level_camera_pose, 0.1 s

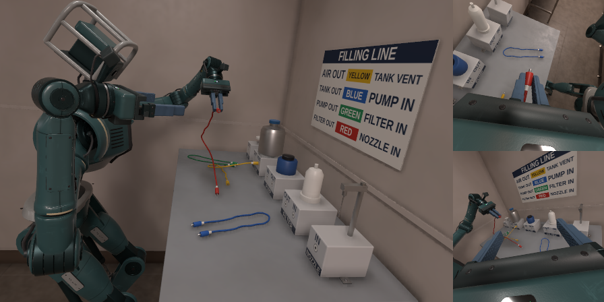R -132 90 619, 71 7 70, 69 8 -72, 110. L -19 152 1065, 18 74 -65, -96 -1 -28, 15. Base. Camera 495, 3 29 96, 100 -10 0
R467523405571507570569508428110 L495538516518574435404499472015 B500500500

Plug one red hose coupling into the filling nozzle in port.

L498536516529574439410500456000
